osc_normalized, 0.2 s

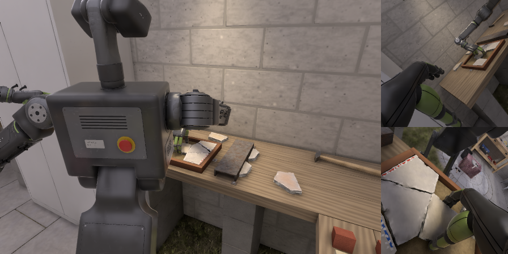R 467 -116 33, 0 0 -100, -94 34 0, 82, tips 15 -4 125, 23 94 126, 7 92 125, -10 43 56, -22 42 51. L 300 439 283, 28 -38 -88, -51 72 -47, 96, tips 15 12 123, 21 -106 124, 4 -106 125, -13 -107 122, -28 -104 102. Base. Camera -554 -262 603, 91 9 -41, 9 -100 -2

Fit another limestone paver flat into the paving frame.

[-0.001, 0.000, 0.008, 0.000, 0.000, 0.000, -0.79, -0.001, -0.046, -0.007, 0.007, 0.035, -0.003, 0.000, 0.032, 0.000, 0.000, 0.000, 0.000, 0.000, 0.000, 0.000, 0.000, 0.000, 0.000, 0.000, 0.000, 0.000, -1.00, 0.000, 0.000, 0.000, 0.000, 0.000, 0.000, 0.000, 0.000, 0.000, 0.000, 0.000, 0.000, 0.000, 0.000, 0.000, 0.000, 0.000, 0.000]
